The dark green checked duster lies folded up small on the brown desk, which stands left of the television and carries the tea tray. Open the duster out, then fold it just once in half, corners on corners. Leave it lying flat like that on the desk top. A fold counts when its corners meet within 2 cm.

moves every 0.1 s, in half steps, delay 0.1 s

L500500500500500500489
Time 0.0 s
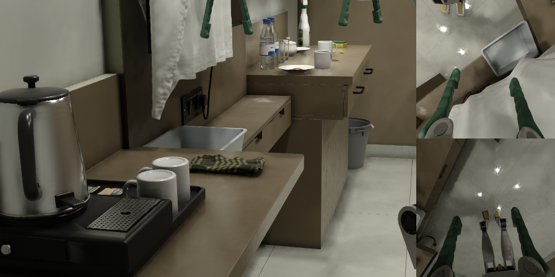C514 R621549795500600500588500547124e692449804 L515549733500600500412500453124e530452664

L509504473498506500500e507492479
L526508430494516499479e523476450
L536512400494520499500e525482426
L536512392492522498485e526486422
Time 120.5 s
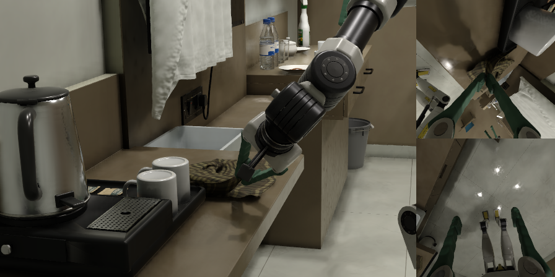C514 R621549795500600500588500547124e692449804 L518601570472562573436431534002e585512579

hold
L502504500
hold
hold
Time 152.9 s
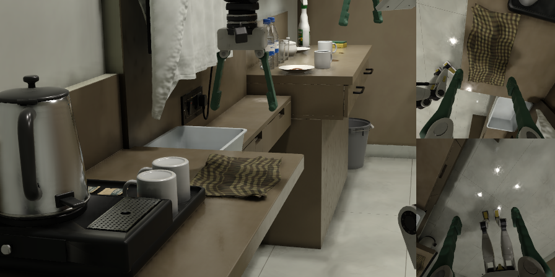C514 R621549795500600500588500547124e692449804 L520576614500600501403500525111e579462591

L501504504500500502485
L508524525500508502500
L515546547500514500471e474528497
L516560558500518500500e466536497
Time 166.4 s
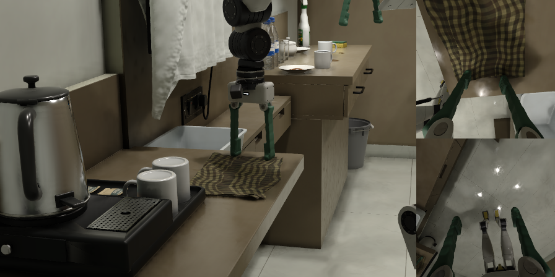C514 R621549795500600500588500547124e692449804 L526609639501600499416501554073e552474601

L509506496500494498518
L509506496500494500500
L507506498500496500505
L507506498500496500500
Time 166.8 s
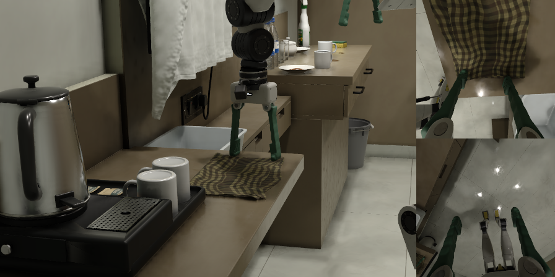C514 R621549795500600500588500547124e692449804 L527609638501600500414501551092e553474600

L504504499
hold
hold
hold
L502504500502500500500
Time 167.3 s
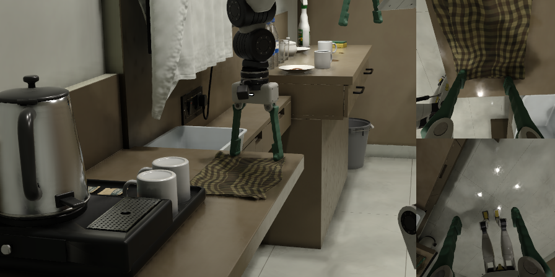C514 R621549795500600500588500547124e692449804 L528610638501600499413501550095e554474600

L502502500503500503500
L502496500
L500486500500500502495e513496491
L500462498500502500500
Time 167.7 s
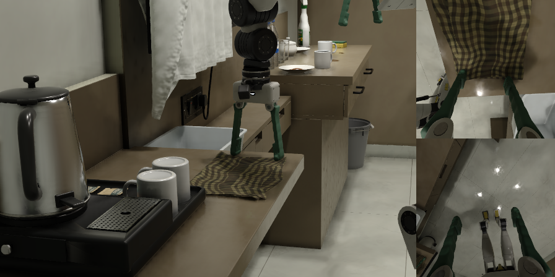C514 R621549795500600500588500547124e692449804 L528609638500600501413499550095e555473599

L502438492500504498482
L508432475500506498500
L512438460500510500481
L518446445500512500500e570454483
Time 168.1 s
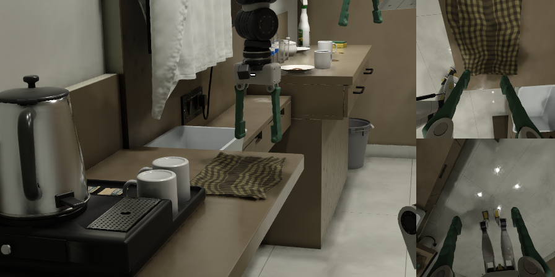C514 R621549795500600500588500547124e692449804 L529596635500600500415500553074e563466597

L520456439500510500500e568464484
L512474460500506500500e544478491
Le513494499
hold
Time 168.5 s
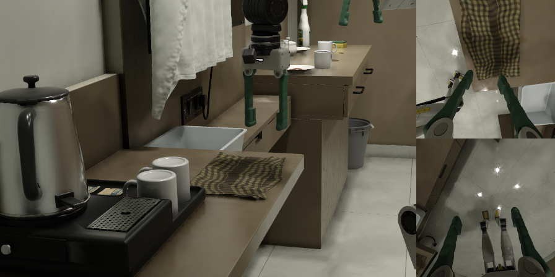C514 R621549795500600500588500547124e692449804 L533588625500600501419499558063e576458594

hold
L486502457500504500495
L475504413500508500490
L469504395500508500500
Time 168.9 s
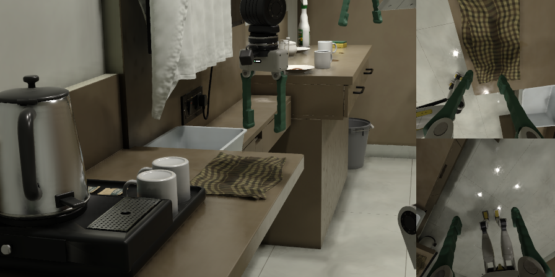C514 R621549795500600500588500547124e692449804 L530589619500600500420500560063e576458594

L469504397500508500489
L468504399500508500500e502512492
L468506399498508500495
L469506397498506501500
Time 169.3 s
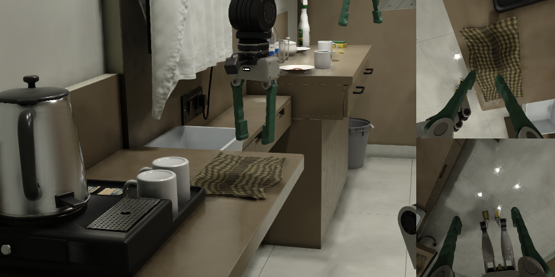C514 R621549795500600500588500547124e692449804 L524590597500600501424500565047e578459593

L469506397498506501495
L470504399500508500500
L471504406500508500500
L482502442498504501500
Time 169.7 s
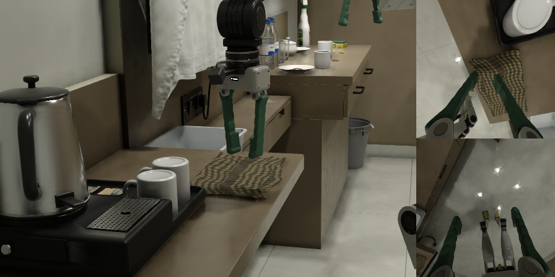C514 R621549795500600500588500547124e692449804 L517591574501600501427500569039e574463592

L493500480
hold
hold
hold
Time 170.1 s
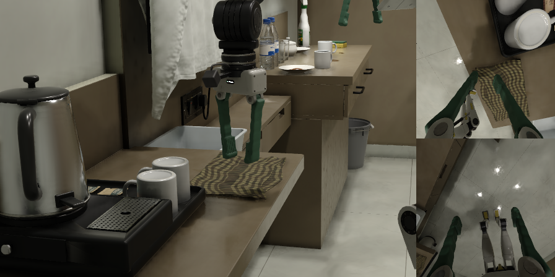C514 R621549795500600500588500547124e692449804 L516591569500600500428500570039e571465593

hold
L536478505500500500522
L570456510500500500540
L570454508500500500540e567456497
